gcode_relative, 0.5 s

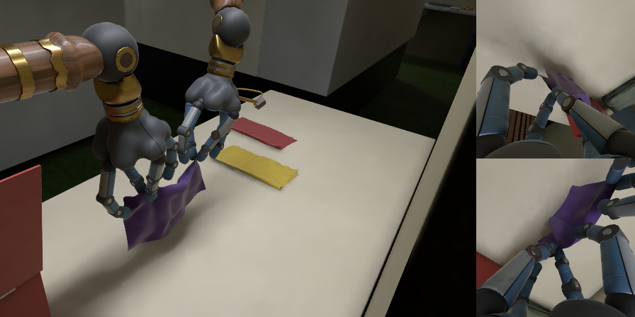R 585 163 172, 1 22 -98, 100 -4 0, 0, tips 0 -10 181, 58 0 179, 1 7 183, -58 0 179. L 585 340 177, 0 -32 -95, 100 0 0, 0, tips 0 2 180, 60 0 179, -4 -14 183, -60 0 179. Base. Camera 1001 -267 598, -40 77 -50, 85 51 9

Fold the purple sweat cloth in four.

T1 G91 G1 X-45.6 Y-0.4 Z-3.8 A-0.7 B0.1 C0.4 S0.0
T2 G91 G1 X-46.1 Y-0.2 Z-4.3 A1.7 B-0.1 C0.1 S0.6
